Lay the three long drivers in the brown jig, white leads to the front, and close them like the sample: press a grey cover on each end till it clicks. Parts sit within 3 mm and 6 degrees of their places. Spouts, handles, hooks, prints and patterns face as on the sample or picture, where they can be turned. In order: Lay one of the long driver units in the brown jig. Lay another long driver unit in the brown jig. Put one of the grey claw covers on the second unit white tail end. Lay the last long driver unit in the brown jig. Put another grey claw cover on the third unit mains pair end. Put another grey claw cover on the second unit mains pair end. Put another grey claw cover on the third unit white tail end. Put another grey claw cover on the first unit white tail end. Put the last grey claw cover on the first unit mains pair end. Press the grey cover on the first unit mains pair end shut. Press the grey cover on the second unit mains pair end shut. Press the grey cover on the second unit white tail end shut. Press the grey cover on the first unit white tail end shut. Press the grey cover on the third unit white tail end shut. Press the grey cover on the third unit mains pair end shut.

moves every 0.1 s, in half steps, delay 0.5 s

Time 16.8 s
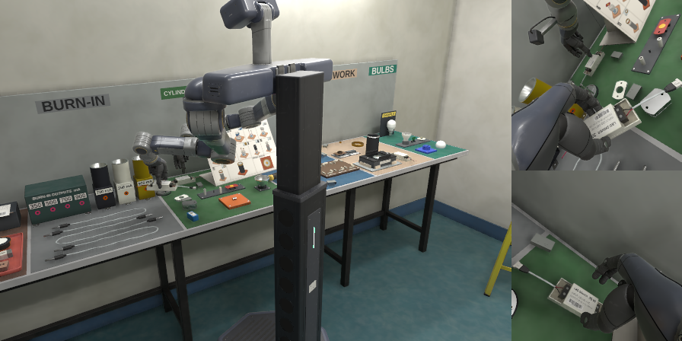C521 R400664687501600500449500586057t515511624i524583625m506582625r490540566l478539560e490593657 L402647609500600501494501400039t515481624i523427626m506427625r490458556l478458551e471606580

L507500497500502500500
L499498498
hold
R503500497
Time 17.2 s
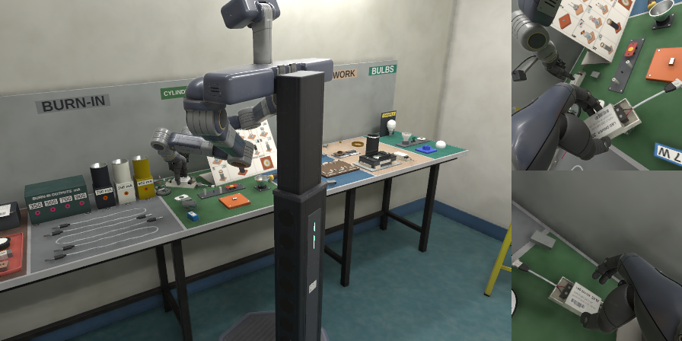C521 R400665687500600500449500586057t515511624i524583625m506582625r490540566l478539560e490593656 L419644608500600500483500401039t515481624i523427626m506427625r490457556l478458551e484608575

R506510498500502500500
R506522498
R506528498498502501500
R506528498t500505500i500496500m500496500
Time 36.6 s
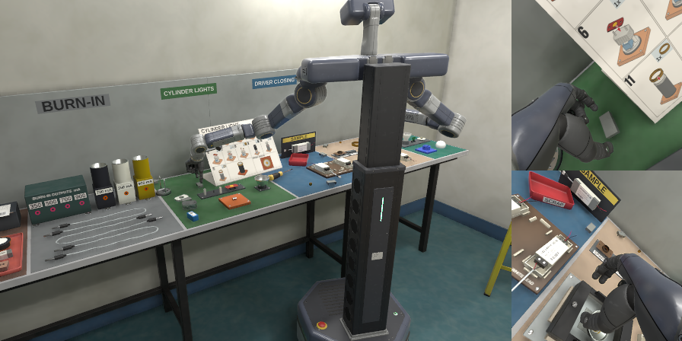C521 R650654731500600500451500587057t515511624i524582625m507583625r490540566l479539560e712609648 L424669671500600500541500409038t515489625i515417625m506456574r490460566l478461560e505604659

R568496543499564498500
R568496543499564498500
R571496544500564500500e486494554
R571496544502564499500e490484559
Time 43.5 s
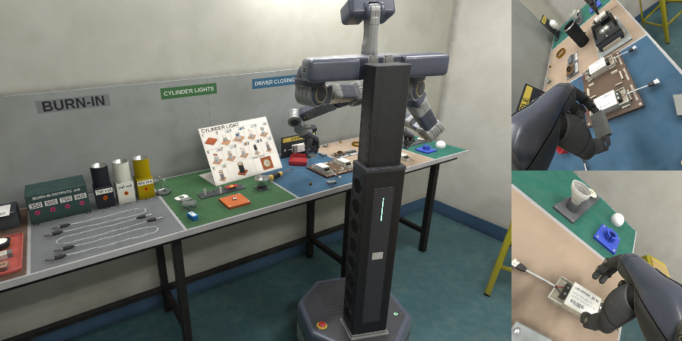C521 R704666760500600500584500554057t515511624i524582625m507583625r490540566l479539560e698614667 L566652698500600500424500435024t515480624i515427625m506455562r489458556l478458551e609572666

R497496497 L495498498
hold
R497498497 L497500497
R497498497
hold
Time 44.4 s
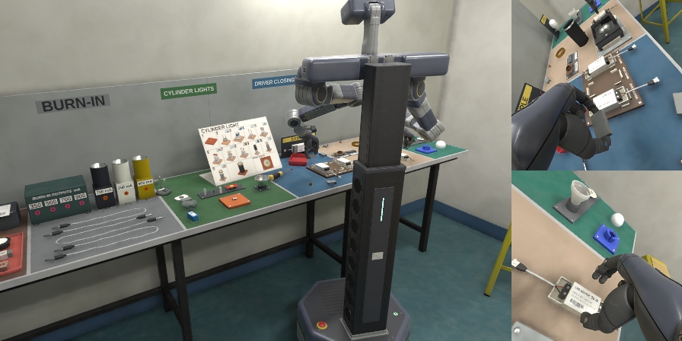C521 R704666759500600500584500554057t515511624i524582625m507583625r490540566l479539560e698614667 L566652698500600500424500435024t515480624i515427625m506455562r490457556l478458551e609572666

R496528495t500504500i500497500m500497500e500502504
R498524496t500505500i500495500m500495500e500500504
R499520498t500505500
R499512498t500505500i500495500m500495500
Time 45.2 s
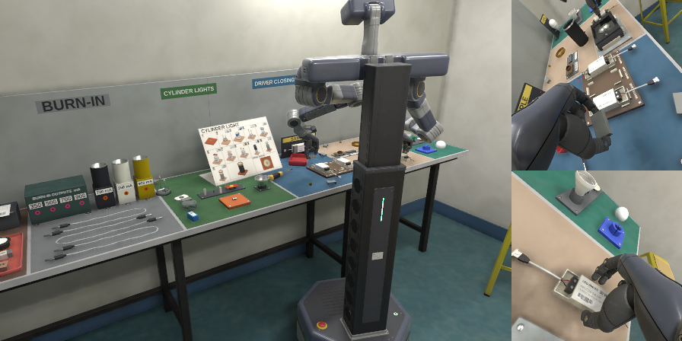C521 R703674759500600500585500553049t515515624i524578625m507579625r490540566l479539560e697616667 L566652698500600500424500435024t515480624i515427625m506455562r490457556l478458551e609572666

Rt501505499i500498500m499497499l500500499
Rt501513498i499495499m499495498r500500497l500500498
Rt501519497i499492499m499493498l501500497
R499496498t501517497m500493498r500500497
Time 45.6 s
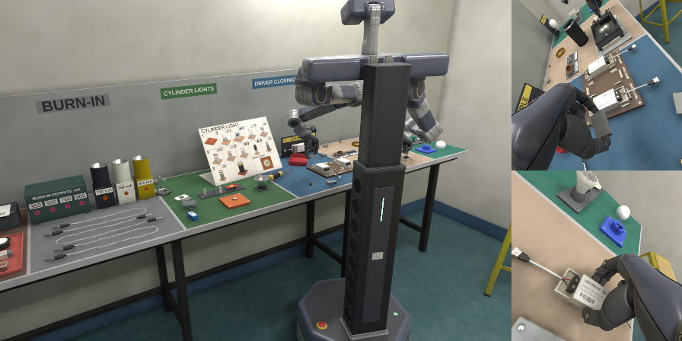C521 R703675759500600500585500553041t515518624i524574625m507574626r490540566l479539560e696616667 L566652698500600500424500435024t515480624i515427625m506455562r490457556l478458551e609572666

R499480498t501517497i499491499m500491498r500500497l501501497
R499458498r500500497
R499432498500504500500l500500498
R498412494500506500500r500500497l500500498e519482509
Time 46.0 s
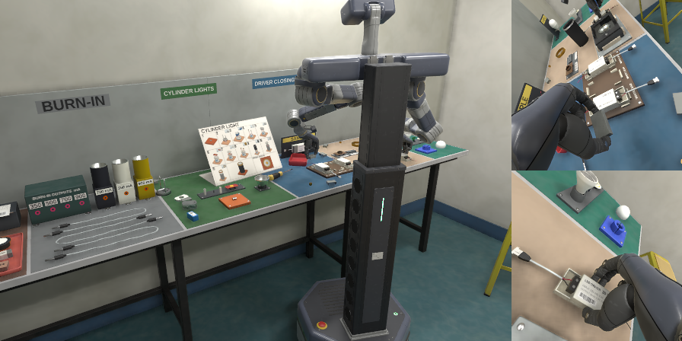C521 R703675759500600500585500553039t515519624i524574625m506573625r490540564l479539558e696616667 L566652698500600500424500435024t515480624i515427625m506455562r490457556l478458551e609572666

R500400485503502501500e526480500
R504400472503496501500r500501497l500501498e527484486
R509420449503478501500e529498451
R511448424500460500500e527514410
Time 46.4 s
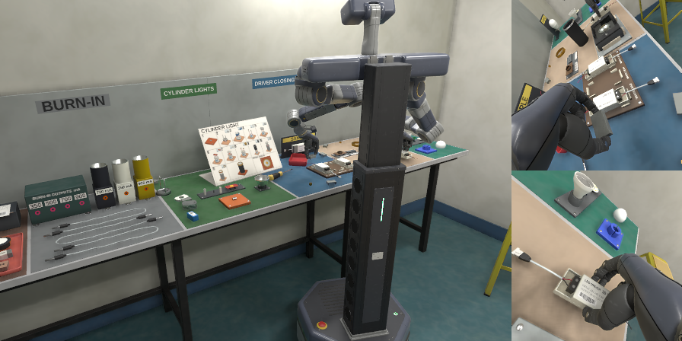C521 R703667759500600500586500552039t515519624i523573626m506573625r490540561l479540555e698615667 L566652698500600500424500435024t515480624i515427625m506455562r490457556l478458551e609572666

R509486409500448500500r500501499l500501499e513526386
R502514412500442500500e498526377
R485520424500438500500e490518389
R471516436500438500500t500517496r499501499l500501499e490506411
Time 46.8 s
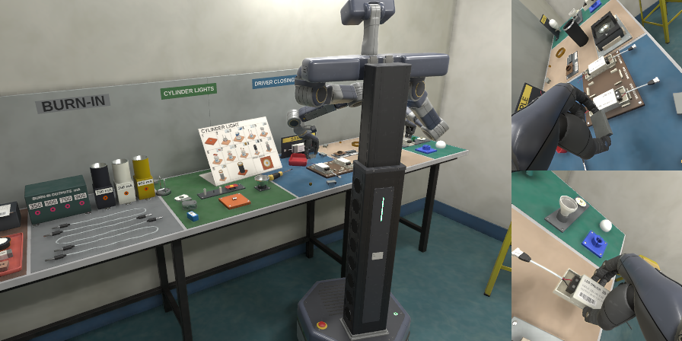C521 R704647753499600502582500557039t515519624i523573626m506573625r490541558l479540553e704613662 L566652698500600500424500435024t515480624i515427625m506455562r490457556l478458551e609572666

R466510456500450500500
R469502472499464498500
R471498482497470499500e457532490
R473500481498472501500e403568506
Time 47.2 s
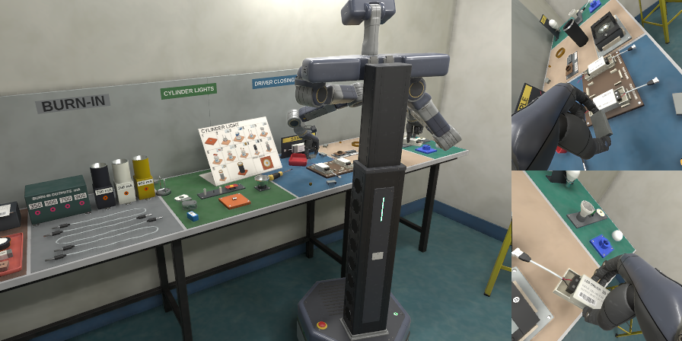C521 R704648735498600502552499586039t515519624i523573626m506573625r490541557l478541552e704618636 L566652698500600500424500435024t515480624i515427625m506455562r490457556l478458551e609572666

R458500477498464501500e392566511
R435496475499450498500e418542511
R416492477499442498500e441526514
R409490480499438498500e454518519
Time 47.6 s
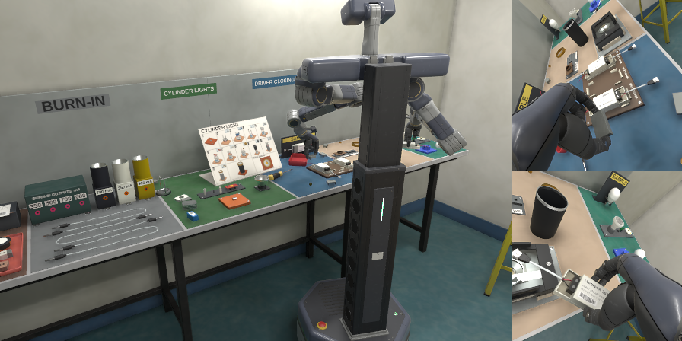C521 R698649728499600501522499597039t515519624i523573626m506573626r490542556l478542551e700620627 L566652698500600500424500435024t515480624i515427625m506455562r490457556l478458551e609572666

R404490484500436500500e463514524
R401494487500436500500e475510528
R398496489500436500500e496504526
R398500491500438500500e522494526
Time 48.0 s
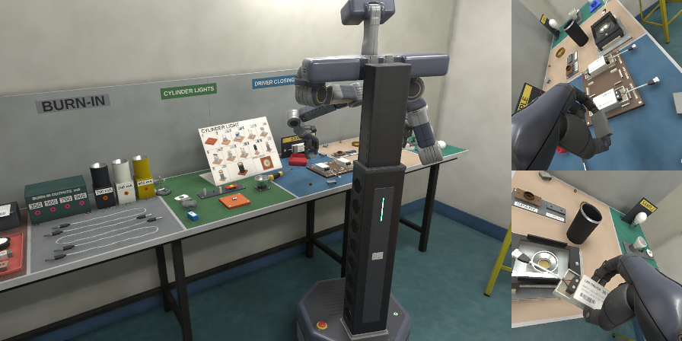C521 R684648723499600500488500599039t514519624i523573626m506573626r490542556l478542551e680631629 L566652698500600500424500435024t515480624i515427625m506455562r490457556l478458551e609572666

R399502493500438500500e541488530
R397504493500438500500e547484543
R394508497502438499500e546480557
R393510499503438501500
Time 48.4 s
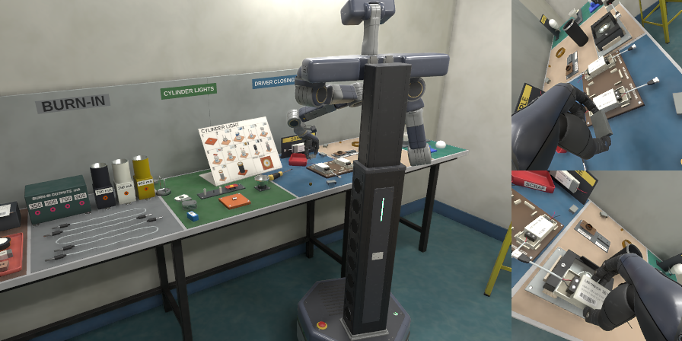C521 R663647721499600500443500582039t514519624i523573626m506573626r490542556l478542551e674633635 L566652698500600500424500435024t515480624i515427625m506455562r490457556l478458551e609572666

R393512499501438502500
R394514501500438500500
R397520502500438500500
R399524502501440502500
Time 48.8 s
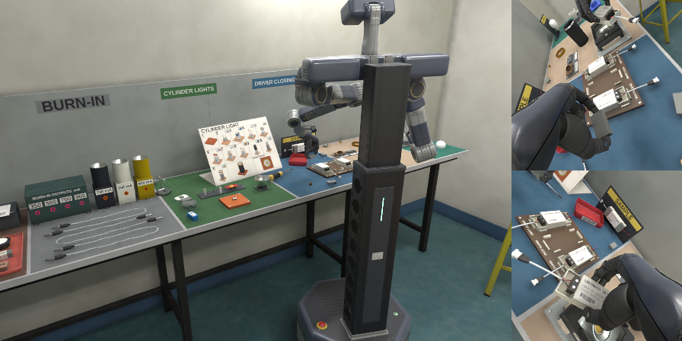C521 R641649720500600499412500547039t514519624i523573626m506573626r490542556l478542551e683630644 L566652698500600500424500435024t515480624i515427625m506455562r490457556l478458551e609572666

R407530500501440502500t502517497i499491498r500501500
R416540501501440502500
R435544501501450502500
R463540500503466501500
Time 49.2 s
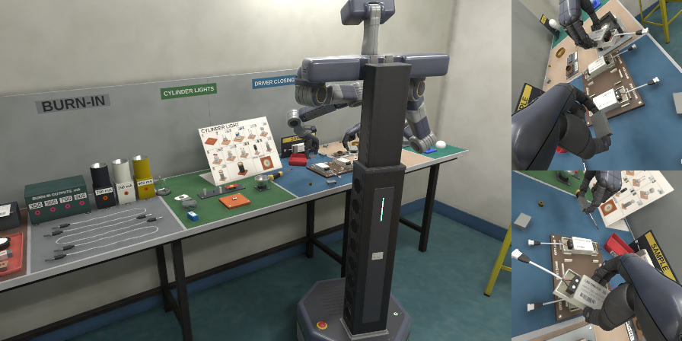C521 R618652720501600499400501500039t514519624i523573626m506573626r490542556l478542551e686623665 L566652698500600500424500435024t515480624i515427625m506455562r490457556l478458551e609572666

R485528500503480501500
R497512497
hold
hold
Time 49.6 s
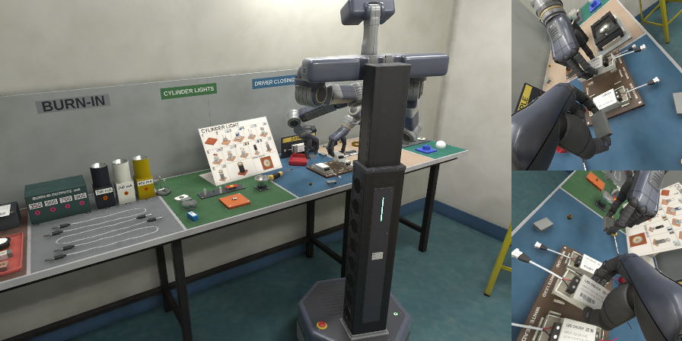C521 R600661721501600499409500458039t515519624i523573625m506573626r490543556l478542551e677617683 L566652698500600500424500435024t515480624i515427625m506455562r490457556l478458551e609572666

hold
hold
hold
hold
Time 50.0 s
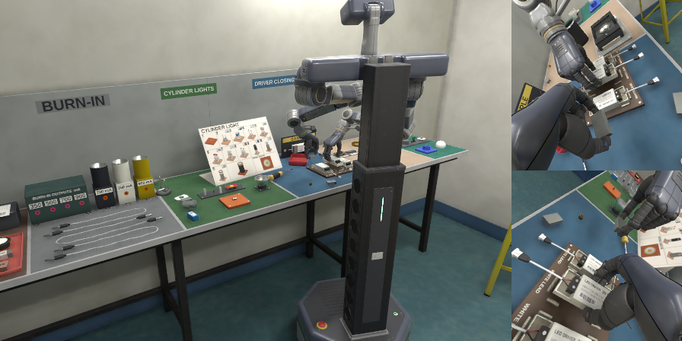C521 R598665721500600500413500450039t515519624i523573625m506573626r490543556l478542551e674616684 L566652698500600500424500435024t515480624i515427625m506455562r490457556l478458551e609572666

hold
R501510497e502496504
R502520499
R502522499500500500500
R501520497
R499518498
R499516498
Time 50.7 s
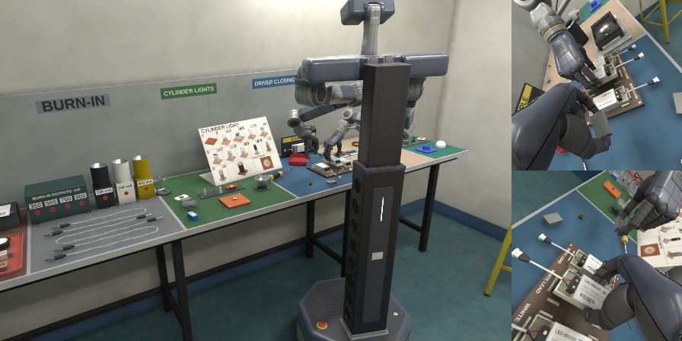C521 R598665721500600500413500450039t515519624i523573625m506573626r490543556l478542551e674616684 L566652698500600500424500435024t515480624i515427625m506455562r490457556l478458551e609572666

hold
hold
hold
R499500498t501509499i500496499m500496499
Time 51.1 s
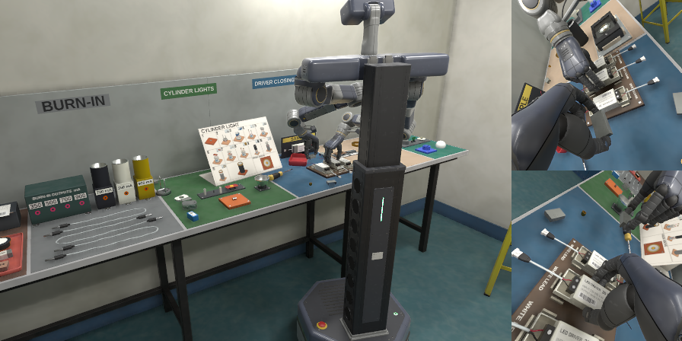C521 R599670721500600500413500450039t515519624i523573625m506573626r490543556l478542551e674617684 L566652698500600500424500435024t515480624i515427625m506455562r490457556l478458551e609572666

Rt501500500i500499500m500499500
Rt500498500i500502500m500502500
Rt500497500i500503500m500503500
Rt500497500i500504500m500504500
Rt500496500i500505500m500505500r500499502l500499501
Rt500498500r500498504l501498505
Ri500502500r500499503l500499503
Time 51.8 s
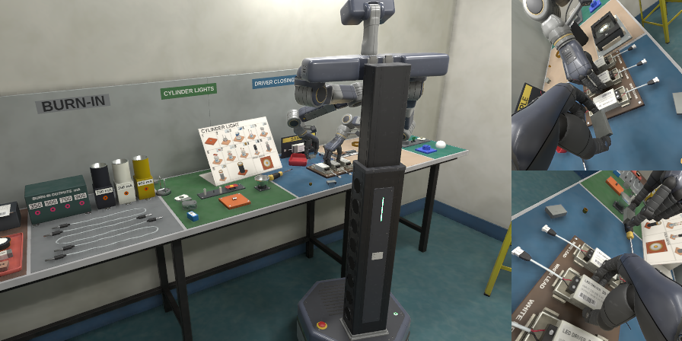C521 R598672721500600500413500450042t515517624i523574625m506574626r490543556l478542551e673617684 L566652698500600500424500435024t515480624i515427625m506455562r490457556l478458551e609572666

Rr500499506l501498505
Rl501499504
Rr500499505
hold
R499488498r500500502l500500502
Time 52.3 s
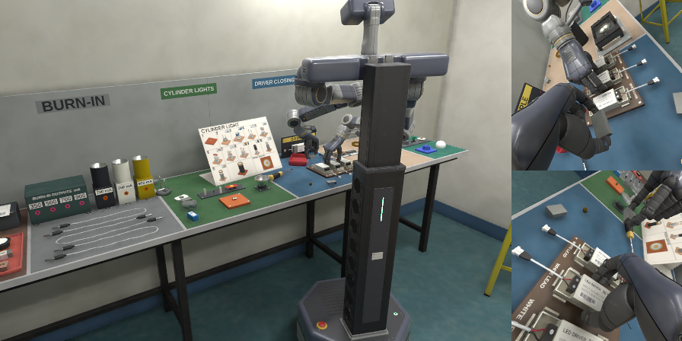C521 R598672721500600500413500450050t515514624i523579625m506579626r490541559l478541554e673617683 L566652698500600500424500435024t515480624i515427625m506455562r490457556l478458551e609572666

R499468498
R502444495r500500501
R505426487
R518430466500504500500t500497500i500503500m500503500e530498489
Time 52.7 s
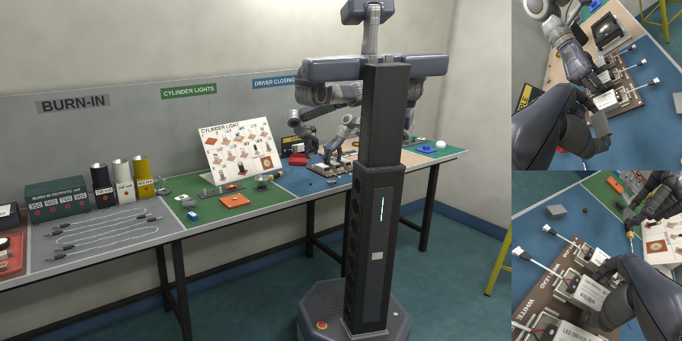C521 R598672721500600500413500450051t515514624i523579625m506580626r490540564l479539558e673617683 L566652698500600500424500435024t515480624i515427625m506455562r490457556l478458551e609572666

R535450433500508500500e545520453
R548470408498512501500i500503500e547538417 L508500499500502500500
R555484399497512499500 L524500501500506500500
R552494402499510498500 L544504505499510498500
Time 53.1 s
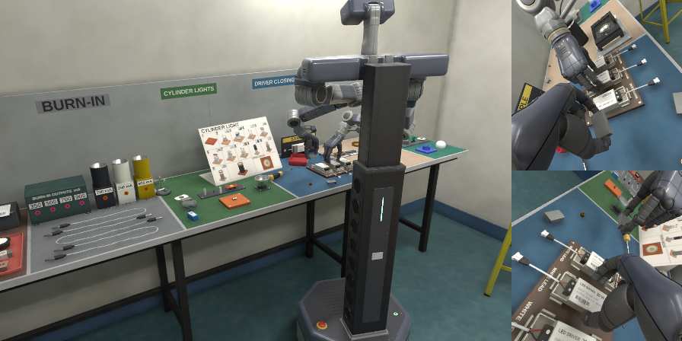C521 R599663720500600500413500450051t515514624i523579625m506580626r490540566l479539560e676616684 L566652698500600500424500435024t515480624i515427625m506455562r490457556l478458551e609572666

R545496411499510498500 L560508507499514498500
R539496423499510498500e513520403 L567512511499516498500e522488471
R533496434497508499500e531500428 L567530511499516498500e517498478
R526498448497506499500e530492448 L560550509499514498500e508516483
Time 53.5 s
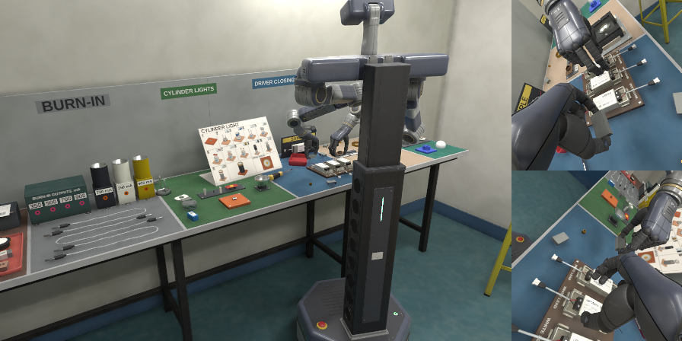C521 R607654705499600500410500456056t515511624i523582625m506582626r490540566l479539560e685623667 L567652698500600500423500436024t515480624i515427625m506455562r490457556l478458551e610572665

R515500468e517496469 L539554505499510498500
L516544502
L502524499502500499500
hold
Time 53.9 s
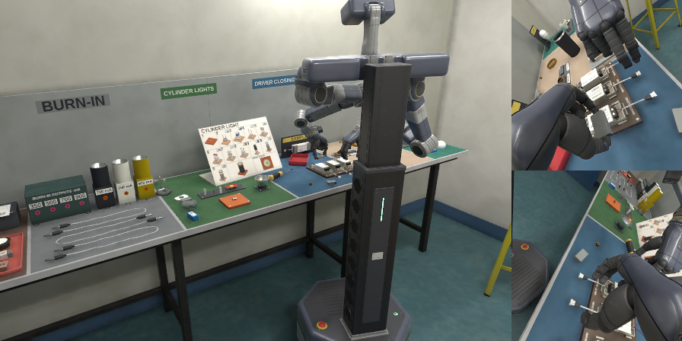C521 R617652687500600501407500464056t515511624i524583625m506583626r490540566l479539560e689627646 L580655700501600499417501445024t515480624i515427625m506455562r490457556l478458551e615570659

hold
hold
hold
hold
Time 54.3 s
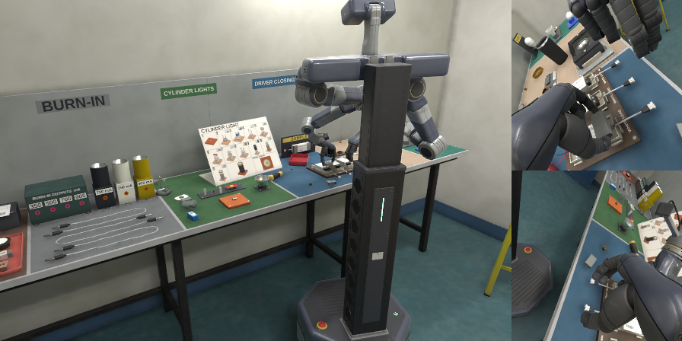C521 R620652682500600500406500465056t515511624i524583625m506583626r490540566l479539560e691627642 L588666702502600498413501450024t515480624i515427625m506455562r490457556l478458551e615575658

L499506498500502500500
L499512498
L499514498
L499512498
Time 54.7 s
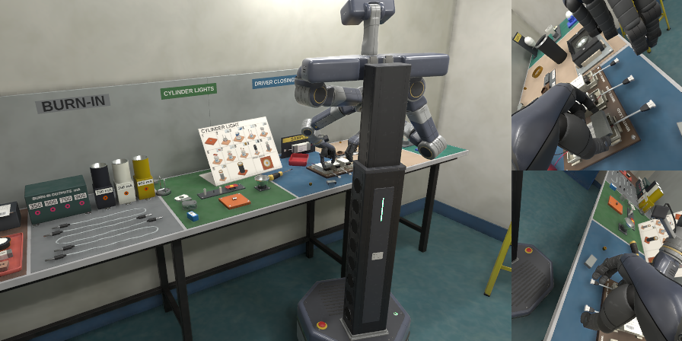C521 R620652682500600499406500465056t515511624i524583625m506583626r490540566l479539560e691627642 L588666702502600498413501450024t515480624i515427625m506455562r490457556l478458551e615575657

L497512499
L498510501
L497510499
L497508499
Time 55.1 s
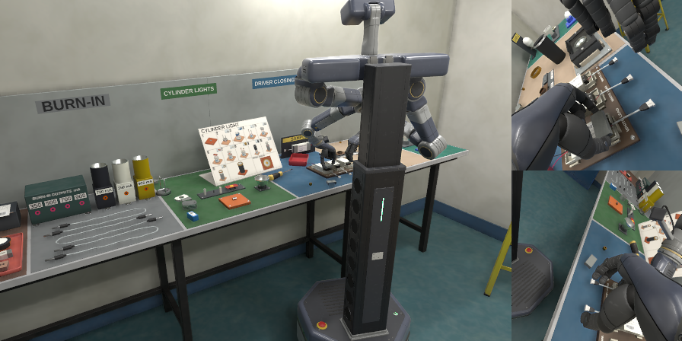C521 R620652682500600499406500465056t515511624i524583625m506583626r490540566l479539560e691627642 L588668702502600498413501451024t515480624i515427625m506455562r490457556l478458551e614577657

L499504498
hold
hold
Rt500499500i500501500m500500499
